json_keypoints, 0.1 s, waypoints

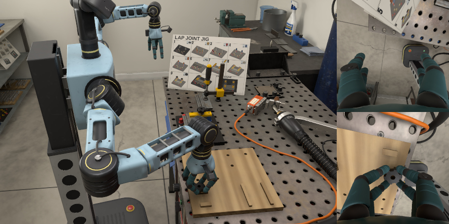R 322 -426 62, 0 -1 -100, -100 -1 0, 12, tips 19 -14 129, 19 14 129, -19 15 130, -19 -14 130. L 386 417 208, 0 0 -100, 0 -100 0, 112, tips 19 66 131, 19 -66 131, -19 -66 131, -19 66 131. Base. Camera 47 -1071 777, 22 82 -53, 96 -27 -1
{"right": {"points": [322.4, -425.2, 181.6, 338.3, -425.7, 61.6, 306.0, -426.1, 61.7], "thumb": [19.4, -14.1, 129.5], "index": [18.6, 14.4, 129.5], "middle": [-18.6, 14.8, 129.9], "ring": [-18.6, -14.1, 129.6]}, "left": {"points": [386.6, 416.7, 327.7, 386.4, 350.8, 207.7, 386.4, 482.5, 207.7], "thumb": [18.6, 66.1, 131.1], "index": [18.6, -66.1, 131.0], "middle": [-18.6, -66.1, 131.0], "ring": [-18.6, 66.1, 131.0]}, "base": [0.0, 0.0, 0.000]}

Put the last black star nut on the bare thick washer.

{"right": {"points": [362.5, -343.7, 199.5, 367.2, -335.5, 79.4, 355.9, -352.0, 79.5], "thumb": [18.6, -2.5, 124.8], "index": [18.6, -2.3, 122.4], "middle": [-18.6, -4.3, 121.0], "ring": [-18.6, 3.3, 122.0]}, "left": {"points": [387.4, 417.3, 327.4, 387.3, 351.3, 207.4, 387.3, 483.0, 207.3]}, "base": [0.0, -0.1, 0.001]}
